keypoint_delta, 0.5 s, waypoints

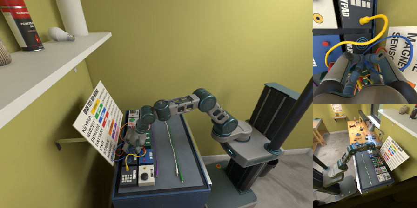R -159 647 515, -43 90 -4, -70 -30 65, 5, tips 0 -11 156, 12 0 157, 0 13 157, -11 0 156. Base. Camera 1676, -1 55 83, 100 1 0

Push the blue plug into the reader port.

R500500500513506487486495512t500490502i509500501m500508501r491500501 B500500500
